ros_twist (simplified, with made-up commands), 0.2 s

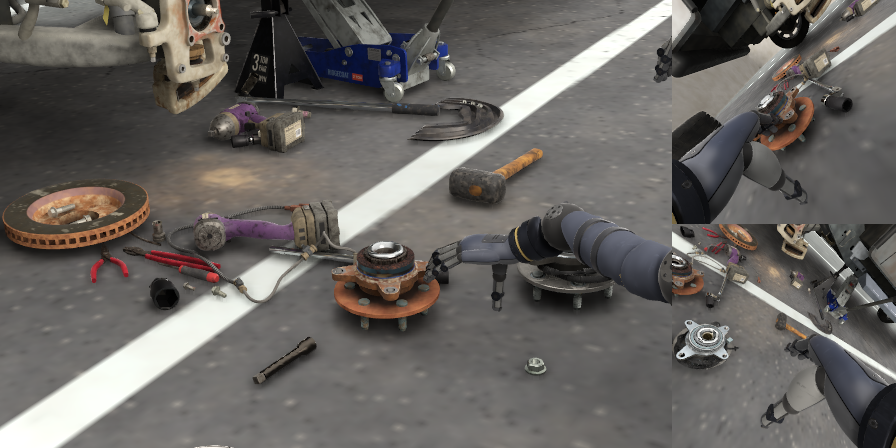R 592 -241 364, 0 0 -100, 100 0 0, 96, tips 15 -12 123, 21 106 124, 4 106 125, -13 107 122, -28 104 102. L 743 168 75, 33 12 -93, -88 -32 -36, 96, tips 15 12 123, 24 -114 121, 4 -106 125, -13 -107 122, -28 -104 102. Camera -197 1280 853, 68 -60 -41, -68 -73 -5

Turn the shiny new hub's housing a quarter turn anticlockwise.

right_twist: {linear: {x: 0.000, y: 0.000, z: 0.000}, angular: {x: 0.00, y: 0.00, z: 0.00}}
right_gripper: {position: 0.096}
right_thumb: {thumb_x: 0.000, thumb_y: 0.000, thumb_z: 0.000}
right_index: {index_x: 0.000, index_y: 0.000, index_z: 0.000}
right_middle: {middle_x: 0.000, middle_y: 0.000, middle_z: 0.000}
right_ring: {ring_x: 0.000, ring_y: 0.000, ring_z: 0.000}
right_little: {little_x: 0.000, little_y: 0.000, little_z: 0.000}
left_twist: {linear: {x: 0.002, y: -0.008, z: 0.117}, angular: {x: 0.00, y: -0.03, z: -0.04}}
left_gripper: {position: 0.096}
left_thumb: {thumb_x: 0.000, thumb_y: 0.000, thumb_z: 0.000}
left_index: {index_x: -0.014, index_y: 0.038, index_z: 0.014}
left_middle: {middle_x: 0.000, middle_y: 0.000, middle_z: 0.000}
left_ring: {ring_x: 0.000, ring_y: 0.000, ring_z: 0.000}
left_little: {little_x: 0.000, little_y: 0.000, little_z: 0.000}
